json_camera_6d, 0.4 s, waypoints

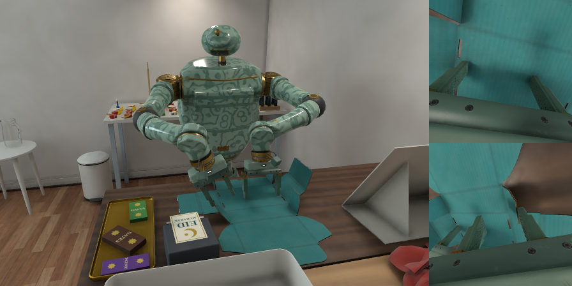R 22 163 851, 40 83 38, -89 45 -4, 58. L 165 177 984, 4 99 16, -98 7 -19, 106. Base. Camera 518, 0 -94 -34
{"right": {"position": [0.022, 0.163, 0.851], "rotation": [0.206, 0.322, -0.924, -0.893, 0.448, -0.043], "gripper": 0.058}, "left": {"position": [0.165, 0.177, 0.984], "rotation": [0.197, 0.150, -0.969, -0.980, 0.071, -0.188], "gripper": 0.106}, "base": [0.000, 0.000, 0.000]}

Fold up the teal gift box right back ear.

{"right": {"position": [0.028, 0.164, 0.852], "rotation": [0.206, 0.323, -0.924, -0.870, 0.493, -0.021], "gripper": 0.058}, "left": {"position": [0.166, 0.190, 0.989], "rotation": [0.196, 0.158, -0.968, -0.980, 0.071, -0.187], "gripper": 0.107}, "base": [0.000, 0.000, 0.000]}
